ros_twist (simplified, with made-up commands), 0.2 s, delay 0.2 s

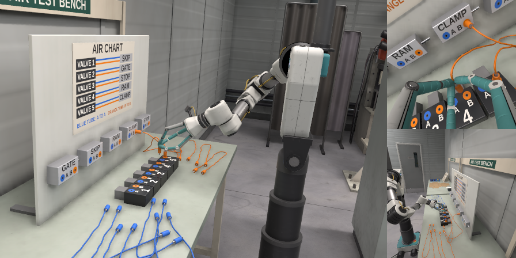R 529 -191 133, 82 0 -58, -50 -49 -71, 0, tips 0 0 199, 10 7 199, -6 3 198. Base. Camera 81 1217 607, 21 -94 -26, -97 -24 7

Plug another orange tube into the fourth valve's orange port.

twist: {linear: {x: 0.000, y: -0.002, z: -0.056}, angular: {x: -0.05, y: -0.05, z: 0.00}}
gripper: {position: 0.000}
thumb: {thumb_x: 0.000, thumb_y: 0.000, thumb_z: 0.000}
index: {index_x: 0.000, index_y: 0.000, index_z: 0.000}
middle: {middle_x: 0.000, middle_y: 0.000, middle_z: 0.000}
cmd_vel: {linear: {x: 0.000, y: 0.000}, angular: {z: 0.00}}
